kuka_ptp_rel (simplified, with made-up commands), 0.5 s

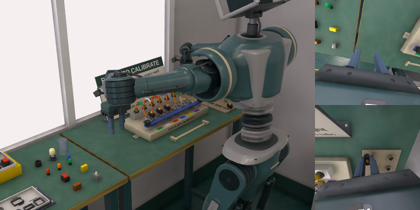R joints 70 37 -77 63 -105 82 -168, 574 -292 51, 1 0 -100, 23 -97 1, 14. L joints 110 78 -123 119 -93 76 -139, 365 358 126, 0 0 -100, 2 -100 0, 40. Torso joints 481. Base. Camera -692 1211 849, 64 -65 -42, -71 -70 0

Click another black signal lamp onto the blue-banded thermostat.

R: PTP_REL {A1 5.68, A2 2.42, A3 3.44, A4 10.99, A5 1.73, A6 10.59, A7 8.91}
R: GRIP(0.0)
